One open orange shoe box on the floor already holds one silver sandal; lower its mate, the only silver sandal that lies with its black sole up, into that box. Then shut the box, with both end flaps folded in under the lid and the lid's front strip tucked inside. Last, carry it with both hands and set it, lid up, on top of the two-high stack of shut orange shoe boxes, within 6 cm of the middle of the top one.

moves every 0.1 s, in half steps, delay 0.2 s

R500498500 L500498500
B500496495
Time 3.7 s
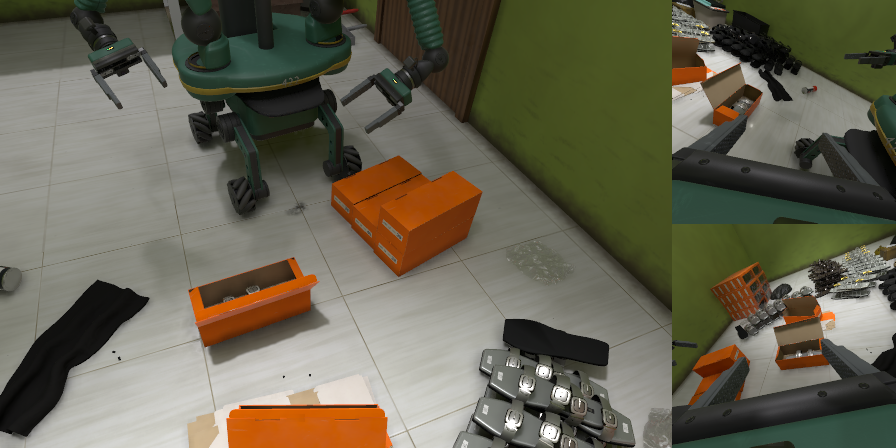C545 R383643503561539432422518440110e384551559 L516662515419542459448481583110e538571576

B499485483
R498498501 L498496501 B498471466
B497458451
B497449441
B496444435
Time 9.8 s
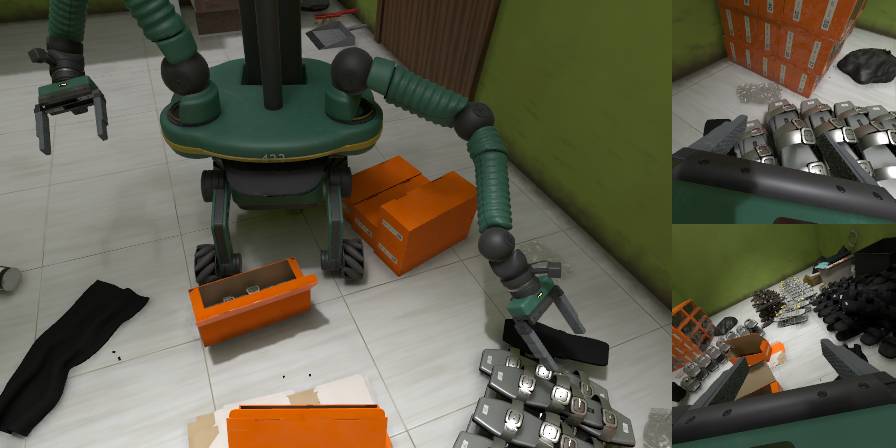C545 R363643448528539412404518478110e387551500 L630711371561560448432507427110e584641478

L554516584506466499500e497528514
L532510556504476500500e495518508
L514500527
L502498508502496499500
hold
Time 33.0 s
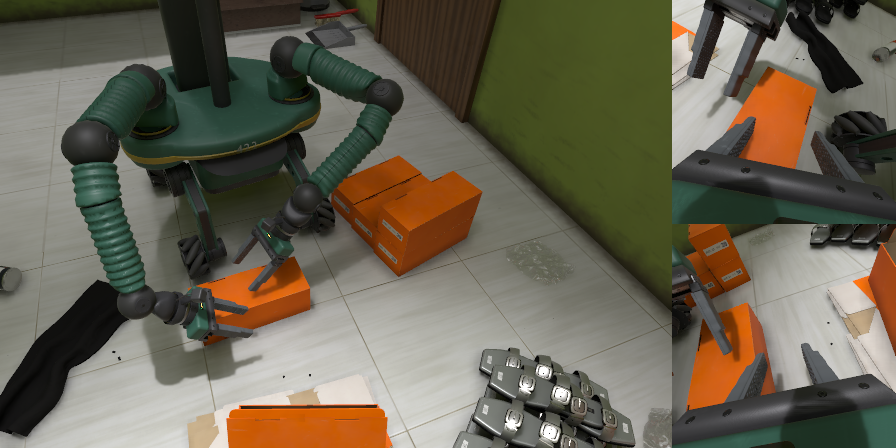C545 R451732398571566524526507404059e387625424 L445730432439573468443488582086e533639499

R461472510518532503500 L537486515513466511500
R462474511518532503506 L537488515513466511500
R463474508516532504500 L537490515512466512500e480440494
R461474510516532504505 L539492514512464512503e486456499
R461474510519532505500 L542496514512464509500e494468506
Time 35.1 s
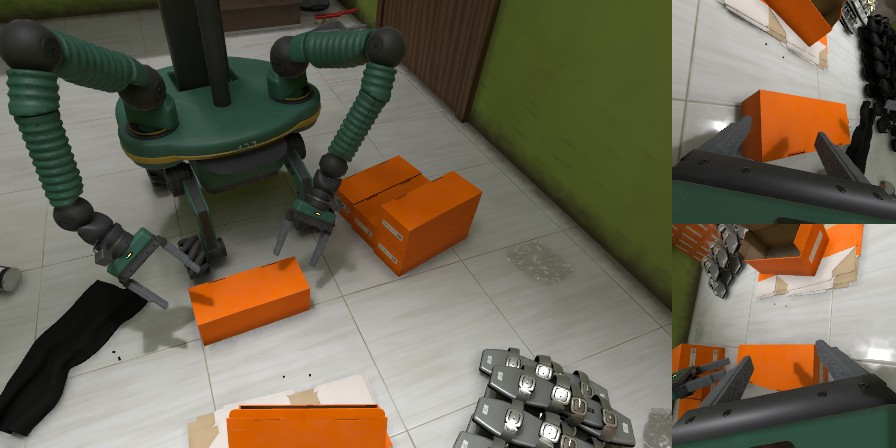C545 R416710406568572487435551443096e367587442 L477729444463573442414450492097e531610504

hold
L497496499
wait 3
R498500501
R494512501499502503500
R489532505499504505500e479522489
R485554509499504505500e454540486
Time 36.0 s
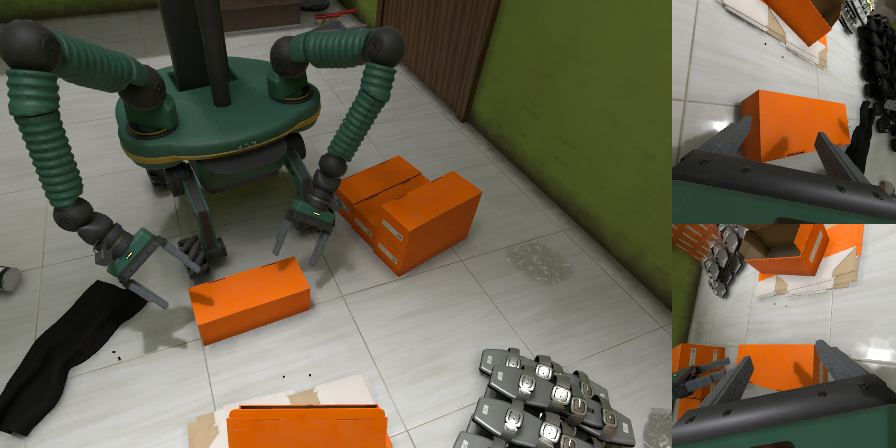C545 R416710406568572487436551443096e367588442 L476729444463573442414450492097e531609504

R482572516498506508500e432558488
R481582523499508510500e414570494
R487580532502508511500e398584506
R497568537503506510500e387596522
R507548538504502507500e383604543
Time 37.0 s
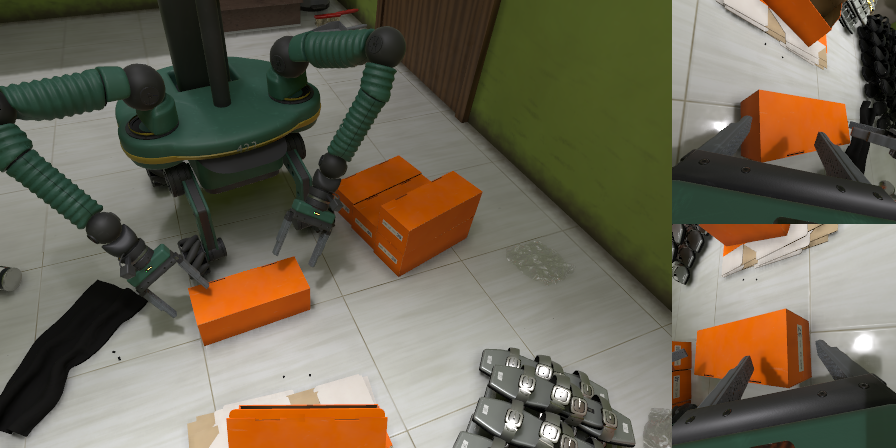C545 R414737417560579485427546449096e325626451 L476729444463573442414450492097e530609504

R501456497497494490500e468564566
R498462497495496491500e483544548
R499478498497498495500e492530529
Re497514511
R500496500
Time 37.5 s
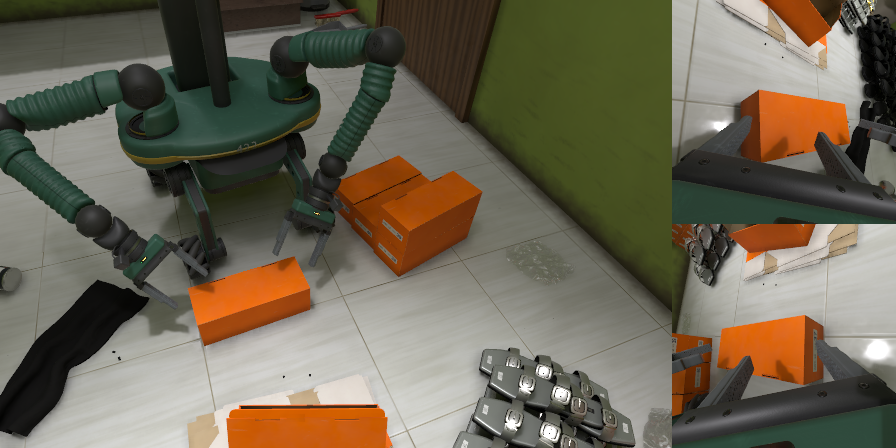C545 R415727417567573487434550444096e313644470 L476729444463573442414450492097e531609504

hold
hold
R509526504 L496524500
R517554508 L492550498
R522568510500498500500 L489558497
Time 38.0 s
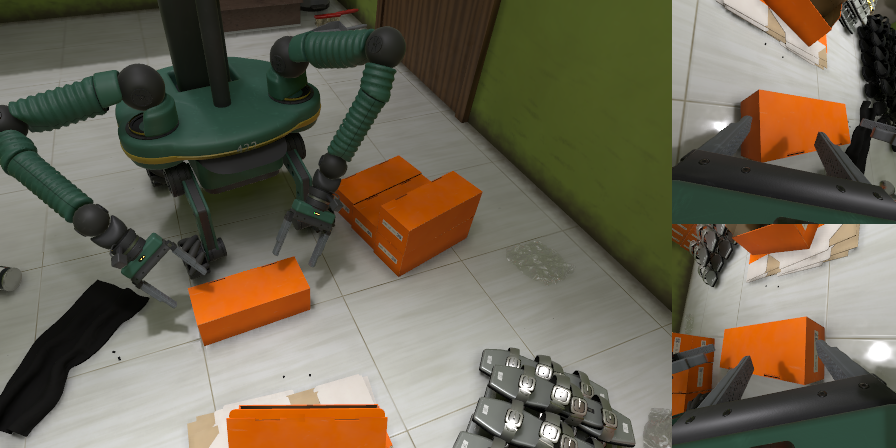C545 R415726417568572487435551443096e313646472 L476729444463573442414450492097e531609504

R520560509 L488548496
R520544509 L485534495
R520524509 L484520493
R520510509 L481506493
R516502507 L484500493
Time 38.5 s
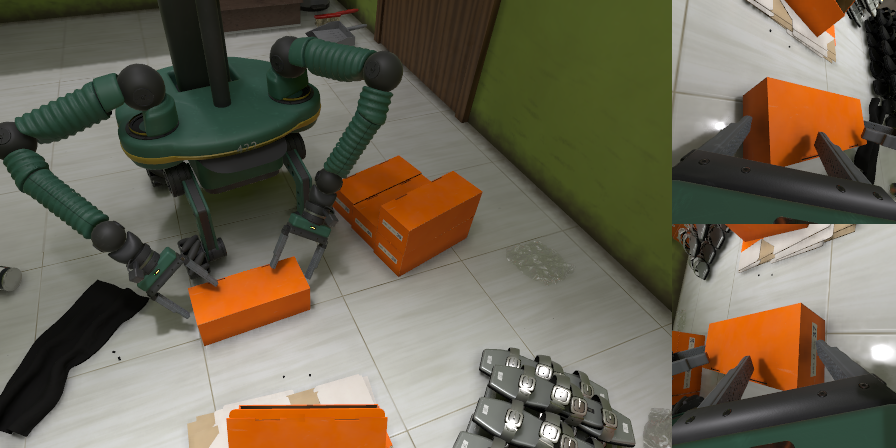C545 R420741419568572488436551443096e317655467 L473741442463573442414449492097e529622497

R510496505
L492496498498502501497
R508496505 L493496497
R508496505
hold
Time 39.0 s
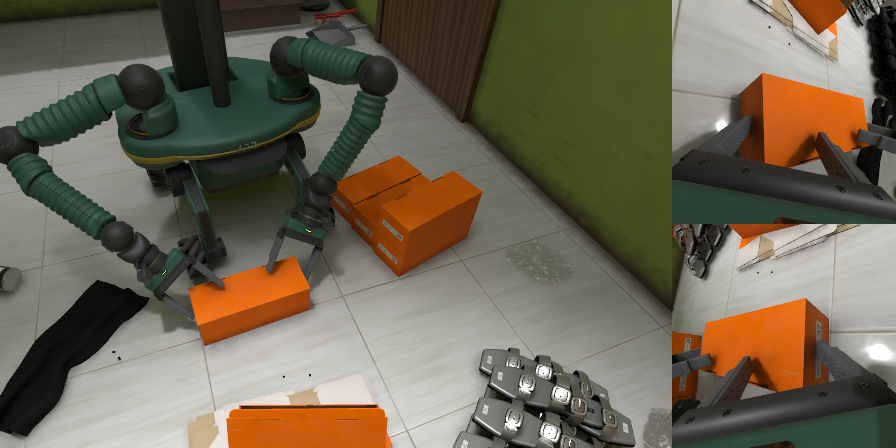C545 R423743420567573487435550443097e318656465 L471743442464573442414451491096e527622494

hold
R508476505 L493474497e511490514
R509452504 L495450496e511468522
R516418500 L501418495e504434530
R524396497 L509398495
R528384497500496496500e497446490 L512386493498500504500
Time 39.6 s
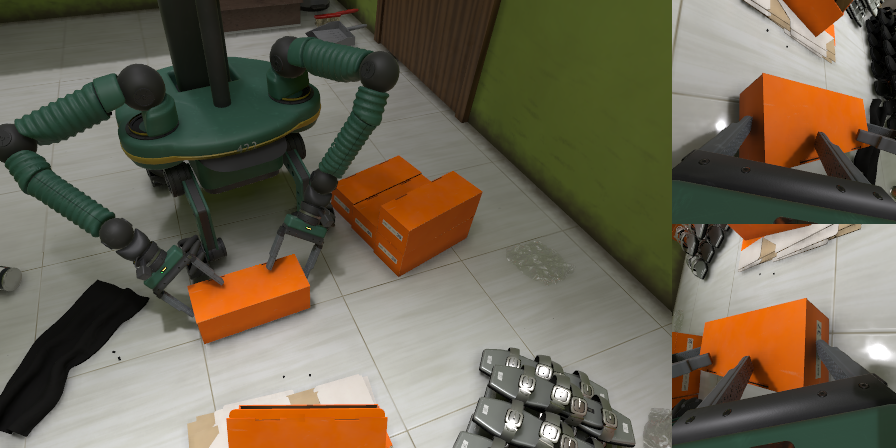C545 R423739420567573487434550443097e317653465 L472739441464573442413451491096e527618496

R531384497e501450490 L515386493
R538388500501496497500e507450481 L522388498
R549392508501494497500 L533392504498500501500
R566400516 L548402513
R577410523500494496500 L562412521498500504500
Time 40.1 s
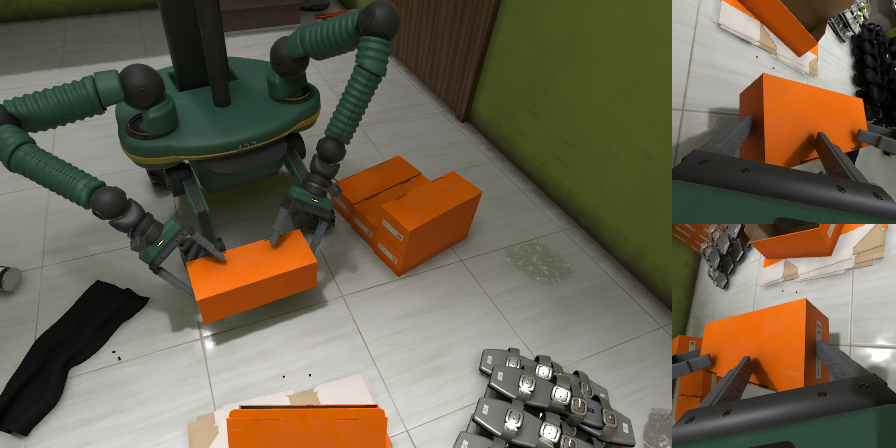C545 R428712419567573487435550443097e317638462 L477712440464573442414450490096e527595511

R591424531500494496500 L576428529496498505500
R600438537500494496500e558474434 L585440535497498502500
R605450541500492496500e568482431 L588452540497498502500e543556640
R607458545500492496500e578488429 L592460543497498502500
R608464547e587492431 L591466545498498504500
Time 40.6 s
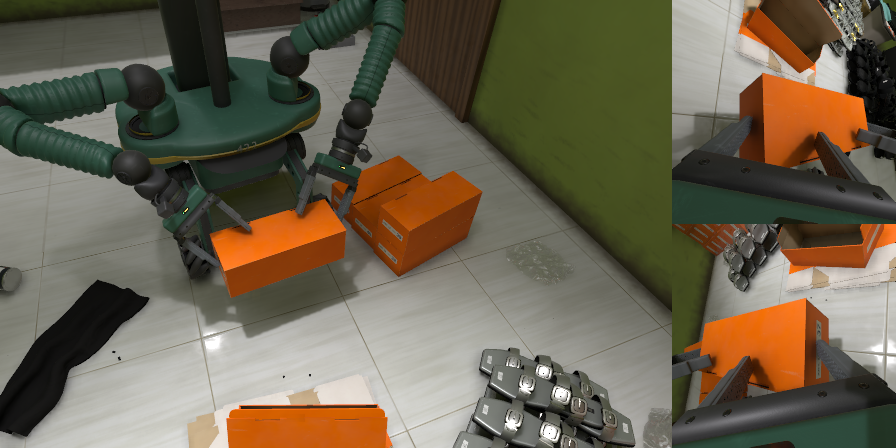C545 R447692424567573489436550441097e327625449 L495692447466574441414451487096e536592545

R607468549502494496500e594494436 L592470547498498504500
R607472552502492496500e600500441 L591476550498498504500
R608476554500492496500e606504447 L590480551497498502500
R606480555500492496500e609504457 L591482553497496502500
R605482558e615508465 L589486554
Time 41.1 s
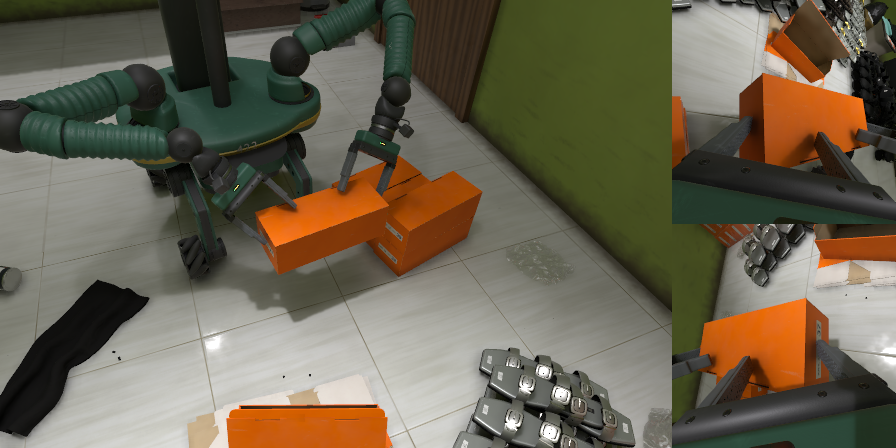C545 R473684435567574492439550439097e351622432 L520684460468573440415450484096e538605573

R605486558500492496500 L588490556499498503500
R605488558 L588492556499498503500
R603492561501492495500 L588496559498498504500
R601496562 L586498560497498502500
R601498562500494496500 L584500561498496501500
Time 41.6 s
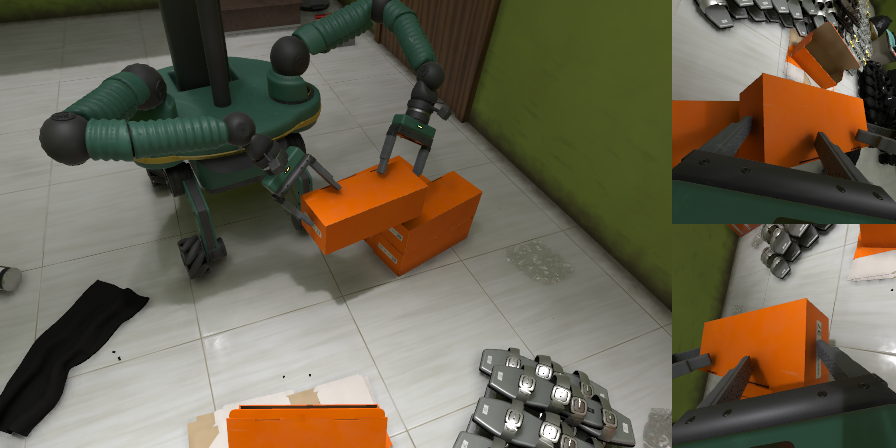C545 R499682448568573494441549436097e381622424 L545682474471573438415450481096e536615587

R600498563501494497500 L584502561
R601498565502492496500 L584502561499498503500
R600498563501492495500e602520534 L585502558499498503500
R600498563e599524540 L585502558498498501500
R601498565500494496500e597522548 L584502561498498501500
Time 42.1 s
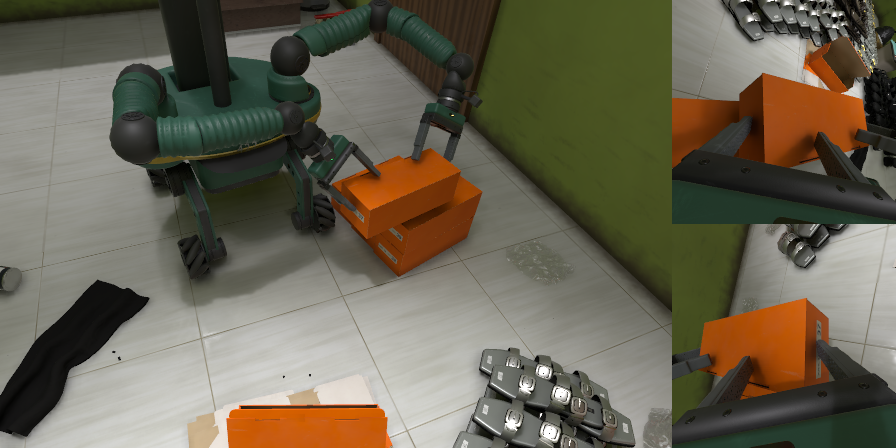C545 R525683463568574497443549434097e410623428 L569683491473573437416450478096e535623591

R601496565500492496500 L584502561498496501500
R593496560 L578500555
R560494541502496496500 L546498533
R524492520 L512496509
hold
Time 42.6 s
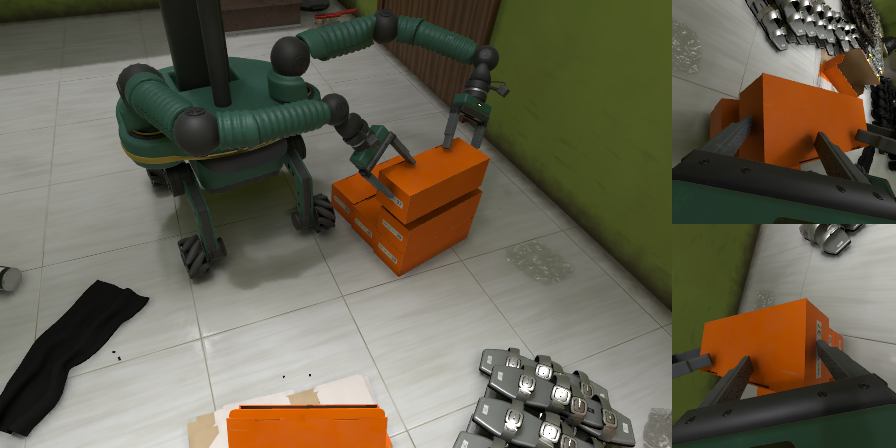C545 R549685478568574499446549431097e434627441 L593685508475573436417450475096e539629585

hold
R505514504502496496500 L491514496499500503500
R505536504 L491534496502500503500
R505538504502496496500 L491538496
R503522505 L492526495
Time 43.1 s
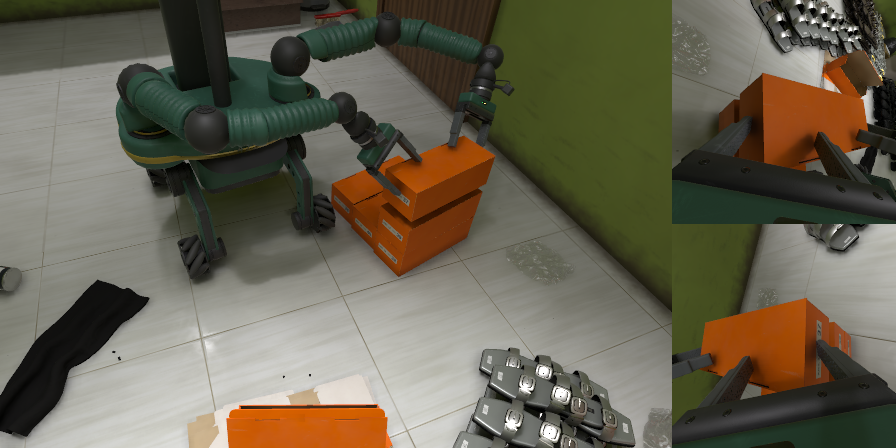C545 R552686479568574500447549431097e437628443 L596686509476573436417450474096e540630584

R503508505502496496500
L492500495
hold
hold
R492492498502498496507 L502492503498502501508
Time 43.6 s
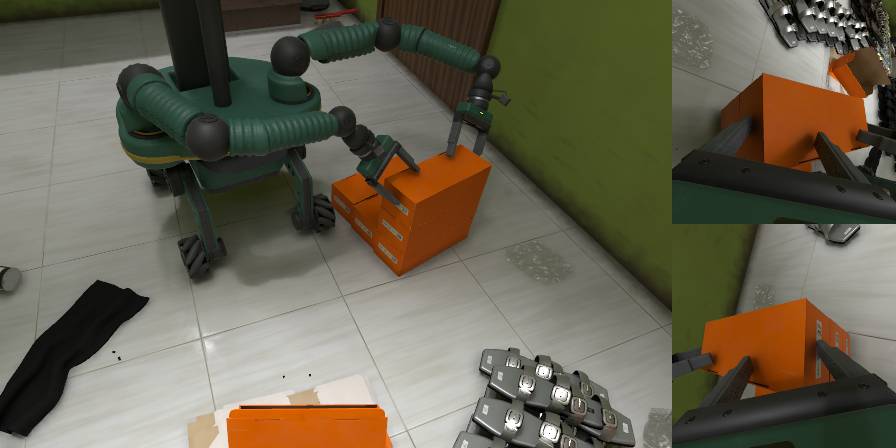C545 R552693479568573502447550431097e436632443 L596693509476574437417450473096e541633584

R480486491502498496511 L514486512497502502512
R467462485 L523460526498500501500
R461436493 L519436535
R452422510 L506422548
R445424529e471458487 L492424559
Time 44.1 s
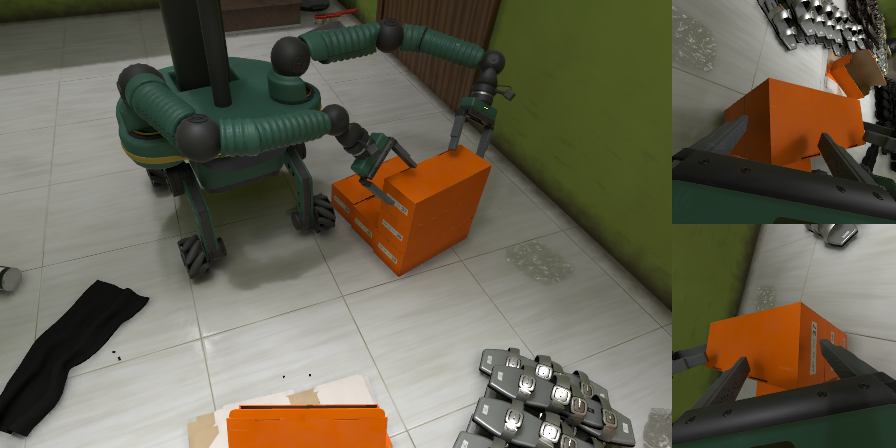C545 R547688477569572503449552431107e432631440 L599688513475573436418449474108e542633582

R439430546e477460493 L478428572
R442438554 L469438573
R462462537 L475462548
R483484515 L490484518
hold
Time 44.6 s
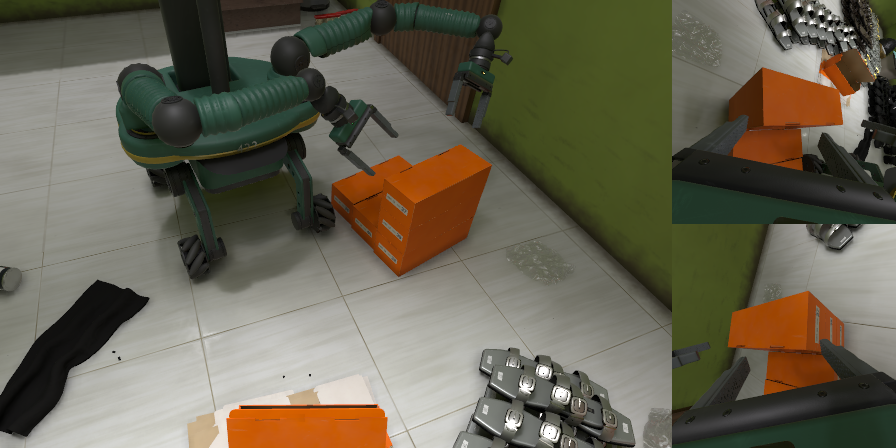C545 R534671487570572503449552431107e425619436 L595671529476573436417450474108e536623590

hold
hold
hold
hold
hold
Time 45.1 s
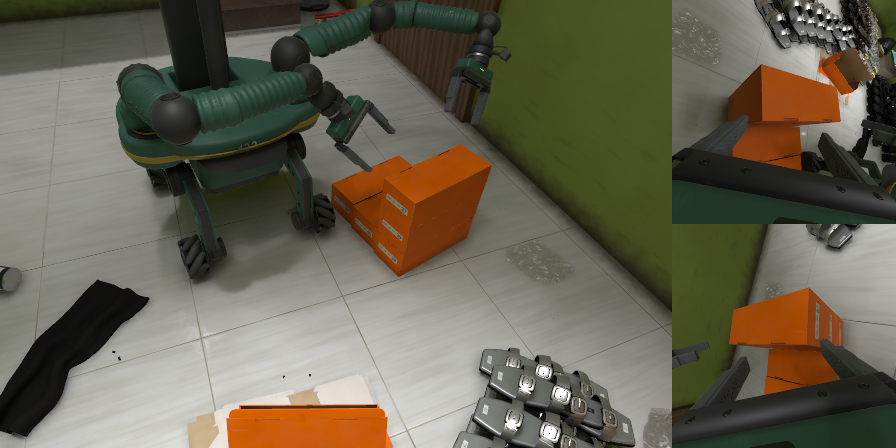C545 R533671487569572503449552431107e425618436 L595671530475573436418450474108e535623591

hold
hold
hold
hold
hold
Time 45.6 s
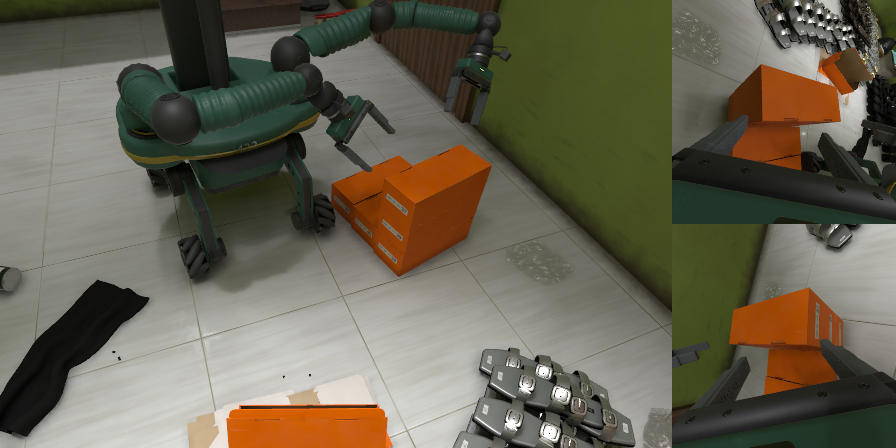C545 R533671487569572503449552431107e425618436 L595671530475573436418449474108e535623591

done
